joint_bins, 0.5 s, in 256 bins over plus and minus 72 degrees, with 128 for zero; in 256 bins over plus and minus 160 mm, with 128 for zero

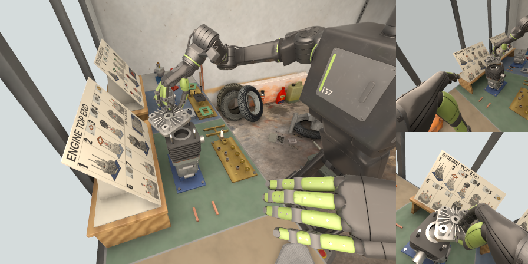R joints 63 48 -44 112 53 -85 48, 536 -205 294, 11 14 -98, 99 3 11, 13, tips 16 34 123, 21 65 125, 3 58 125, -12 94 122, -28 106 101. L joints 81 87 -64 123 112 -47 15, 411 231 359, 4 -51 -86, -88 38 -27, 96, tips 8 29 114, 22 -117 119, 4 -118 124, -14 -119 117, -38 -123 85. Torso joints 459. Base. Camera 610 320 623, -20 -73 -65, -95 30 -4

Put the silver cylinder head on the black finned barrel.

120 133 133 132 128 139 131 1 128 129 128 128 128 128 128 128 128 128 125 128 128 128 128 128 128 128 128 128 128 128 255 128 128 128 128 128 128 128 128 128 128 128 128 128 128 128 128 128 128 128
